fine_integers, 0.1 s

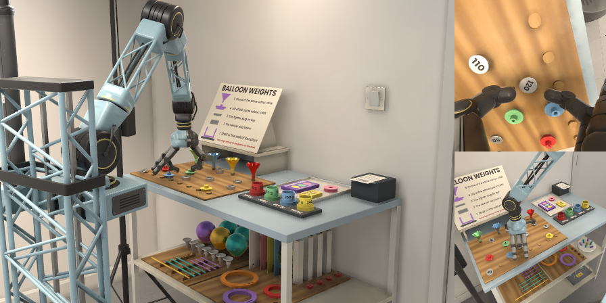R 669 147 46, 0 0 -100, -74 67 0, 45, tips 0 -35 158, 30 125 157, 0 33 160, -30 125 157. Camera -1037 -1295 584, 79 57 -20, 58 -81 -1
66908,14682,4601,-12735,28697,56,4488,0,-3524,15786,3034,12450,15721,0,3294,16024,-3034,12456,15691

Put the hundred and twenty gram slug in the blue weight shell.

66919,14684,2986,-12895,28693,-27,4489,0,-3572,15772,3034,12453,15742,0,3284,16033,-3034,12464,15683
